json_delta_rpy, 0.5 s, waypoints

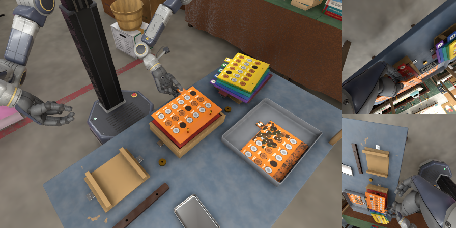R 536 -353 213, 49 85 -20, -10 -18 -98, 19, tips 15 30 124, 24 64 125, 6 64 125, -10 40 66, -22 40 59. L 608 60 89, 99 4 14, -14 1 99, 0, tips 15 -42 123, 22 -56 124, 6 -57 125, -10 -43 56, -22 -42 51. Base. Camera 1064 -380 727, -47 40 -79, 66 75 -2

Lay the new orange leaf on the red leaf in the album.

{"right": {"position": {"x": -0.1, "y": -0.5, "z": -0.1}, "rotation": {"roll": -0.3, "pitch": -0.1, "yaw": -0.2}, "grip": 0.21, "thumb": {"thumb_x": 0.1, "thumb_y": -0.1, "thumb_z": 0.0}, "index": {"index_x": 0.3, "index_y": 0.8, "index_z": 0.1}, "middle": {"middle_x": 0.3, "middle_y": 0.2, "middle_z": -0.9}, "ring": {"ring_x": 0.0, "ring_y": -0.1, "ring_z": 0.0}, "little": {"little_x": 0.1, "little_y": 0.0, "little_z": 0.1}}, "left": {"position": {"x": 0.0, "y": 0.0, "z": -16.0}, "rotation": {"roll": -0.2, "pitch": -0.3, "yaw": 0.0}, "thumb": {"thumb_x": 8.2, "thumb_y": -42.1, "thumb_z": -28.0}, "index": {"index_x": -1.8, "index_y": 18.2, "index_z": -8.7}, "middle": {"middle_x": -1.4, "middle_y": 25.7, "middle_z": -16.6}, "ring": {"ring_x": -0.2, "ring_y": 0.2, "ring_z": 0.0}, "little": {"little_x": 1.1, "little_y": 1.8, "little_z": 1.6}}, "base": {"forward": 0.5, "left": -1.0, "turn_left": 0.0}}
